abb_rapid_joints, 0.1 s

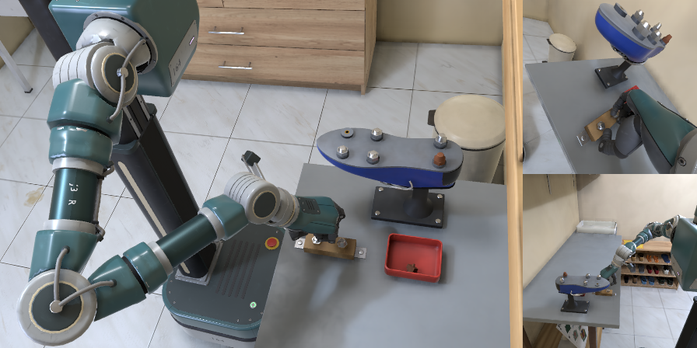R joints 20 71 -51 133 -142 50 -146, 382 -164 56, -2 0 -100, 86 52 -2, 16, tips 17 25 106, 18 67 107, 6 43 73, -10 40 65, -22 39 59. Torso joints 723. Base. Camera 545 -635 896, -29 55 -78, 95 28 -16
MoveAbsJ [20.3,70.8,-51.1,132.5,-142.5,50.2,-146.2], vmax, fine, tool0;
g_MoveTo 15.8;
Set_thumb [17.2,24.6,106.1];
Set_index [17.5,67.2,107.0];
Set_middle [5.8,43.5,73.5];
Set_ring [-9.7,40.0,65.5];
Set_little [-21.5,39.0,58.9];
Set_torso [723.0];
Set_base [0.0,0.0,0.0];

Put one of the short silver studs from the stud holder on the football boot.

MoveAbsJ [19.6,70.5,-51.2,132.4,-144.1,50.0,-145.3], vmax, fine, tool0;
g_MoveTo 16.1;
Set_thumb [16.9,24.5,106.4];
Set_index [16.6,69.0,107.7];
Set_middle [6.1,43.5,74.3];
Set_ring [-9.7,40.3,66.2];
Set_little [-21.3,39.0,59.1];
Set_base [-0.2,0.0,0.0];
